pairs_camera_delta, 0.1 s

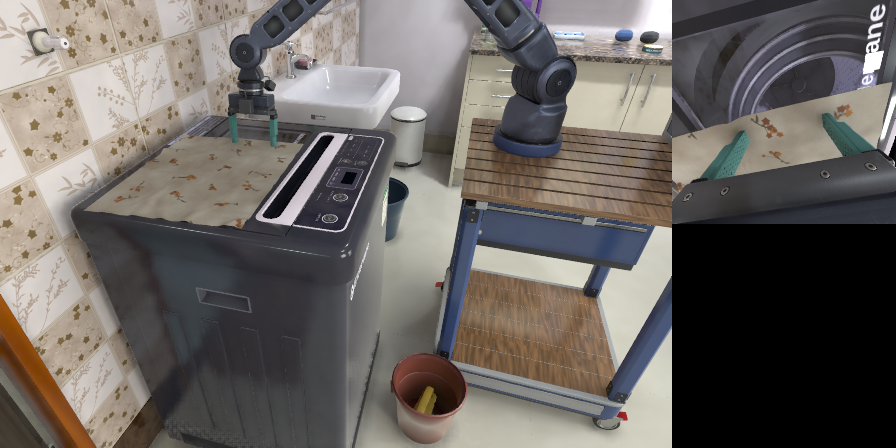R -224 -230 1153, -2 90 44, 97 13 -21, 102. Camera 1391, -1 -83 -56

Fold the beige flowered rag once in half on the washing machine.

position x=+10 y=-20 z=+42 rotation rx=+0.3 ry=+0.3 rz=-0.3
